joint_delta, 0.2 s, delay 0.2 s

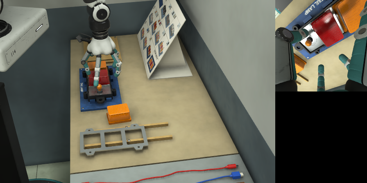R joints -41 36 130 4 15 15, 342 255 105, -1 1 -100, 92 39 -1, 99, tips 0 -57 147, 112 -36 130, 34 47 147, -34 46 147, -112 -36 130. Torso joints 858. Base. Camera 802 -985 901, -21 80 -57, 97 23 -3

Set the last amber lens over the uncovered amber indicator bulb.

R643511499470490364501t500501500i502499498m500500501r500500500l498499498 B500500500
